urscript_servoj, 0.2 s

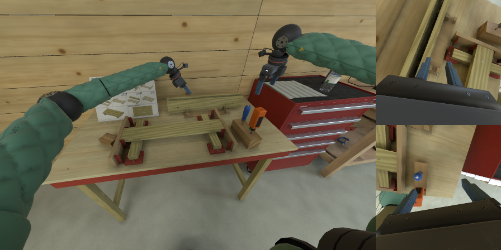R joints 110 74 -93 113 -91 100 12, 686 -496 296, 16 -12 -98, 42 -89 18, 110. L joints 88 18 -82 76 -78 64 -28, 923 -142 194, 7 -58 -81, -99 -13 1, 37. Torso joints 601. Base. Head -9 39. Camera 148 -18 551, 76 -12 -64, -16 -99 0
servoj([1.9145, 1.2875, -1.6208, 1.9708, -1.5805, 1.7410, 0.2171]) # right
rq_move(0) # right
servoj([1.5289, 0.3220, -1.4242, 1.3224, -1.3569, 1.1191, -0.4948]) # left
rq_move(170) # left
set_torso([0.601])
set_base([0.000, 0.000, 0.0000])
set_head([-0.1557, 0.6813])

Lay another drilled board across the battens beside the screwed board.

servoj([1.9141, 1.2854, -1.6193, 1.9684, -1.5857, 1.7385, 0.2058]) # right
servoj([1.5101, 0.2231, -1.4113, 1.1882, -1.3363, 1.1338, -0.6057]) # left
set_base([0.000, 0.000, -0.0002])
